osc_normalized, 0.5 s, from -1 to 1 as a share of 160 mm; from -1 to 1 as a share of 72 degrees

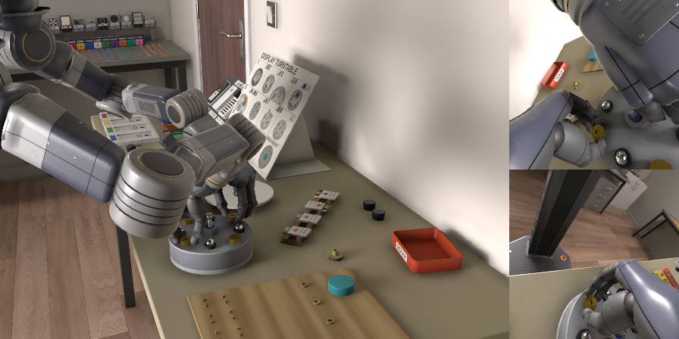R 375 -36 65, 0 0 -100, -82 57 0, 17, tips 15 31 124, 24 63 125, 6 62 124, -10 40 63, -21 39 58. L 475 51 64, 0 0 -100, -75 66 0, 15, tips 15 -32 123, 24 -63 125, 6 -61 124, -10 -41 64, -21 -39 57. Base. Camera 344 -1062 596, 15 92 -36, 99 -17 -2

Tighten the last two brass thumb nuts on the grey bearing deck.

[-0.001, -0.007, -0.001, 0.001, -0.001, -0.641, 0.98, 0.003, 0.035, -0.012, -0.003, -0.019, -0.004, 0.000, -0.019, -0.004, 0.001, -0.001, -0.028, -0.002, 0.002, -0.016, 0.006, -0.010, 0.002, 0.005, 0.000, -0.638, 0.99, 0.005, -0.034, -0.014, -0.005, 0.024, -0.007, 0.001, 0.019, -0.004, 0.000, 0.000, -0.023, -0.001, -0.004, -0.023, 0.000, 0.000, 0.000]
